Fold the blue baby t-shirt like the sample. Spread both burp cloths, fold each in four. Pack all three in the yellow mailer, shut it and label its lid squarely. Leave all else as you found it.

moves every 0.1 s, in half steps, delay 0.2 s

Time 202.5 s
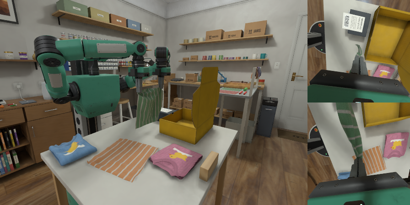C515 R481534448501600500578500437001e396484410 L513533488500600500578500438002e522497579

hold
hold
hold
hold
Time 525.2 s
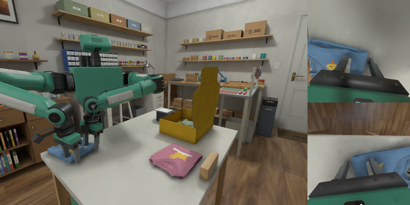C515 R413598393501599511412496547061e326507387 L424595414492599493588504454061e504524469

R501504502499500498494 L503508503500500497494
hold
R501504502500500497493 L504508502499500496493
hold
R501504502500500500497 L506508500499500496497
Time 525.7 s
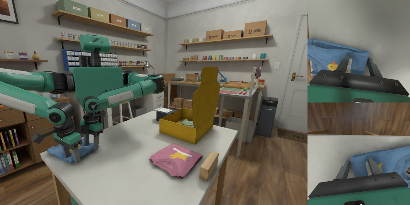C515 R412598393501599510412496547055e326507387 L424596414491599493588505453055e505524469

hold
R501504502499500498495 L506508500499500496494
R501504502
R501504502500500497497 L504508502
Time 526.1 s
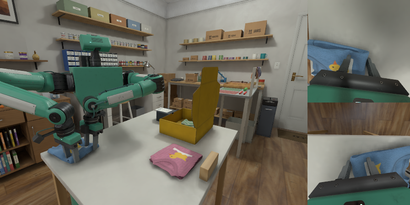C515 R412597393500599511412495547046e327507387 L424595414491599493588504453047e505524469

hold
R503504500499500498495 L506508500500498497490
L506508500500498497490
R501506502499500498497
